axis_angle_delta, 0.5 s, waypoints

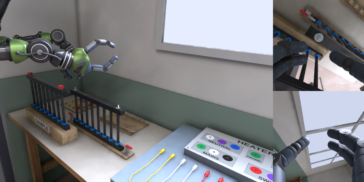R 403 -222 507, 97 0 25, -25 0 97, 30, tips 0 -24 146, 12 23 147, -12 23 147. L 284 186 295, 1 1 -100, 86 -51 0, 33, tips 0 25 129, 12 -25 131, -12 -25 130. Base. Camera 233 -933 619, 34 88 -34, 94 -34 3

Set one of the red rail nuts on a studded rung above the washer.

right position: 0.0 0.0 0.2; thumb: 0.0 0.0 0.0; index: 0.0 0.0 0.0; middle: 0.0 0.0 0.0
left position: 0.0 0.0 0.2; gripper: 6.7; thumb: 0.0 2.4 1.6; index: 0.0 -2.3 1.5; middle: 0.0 -2.3 1.5
base: 0.0 0.0 0.0
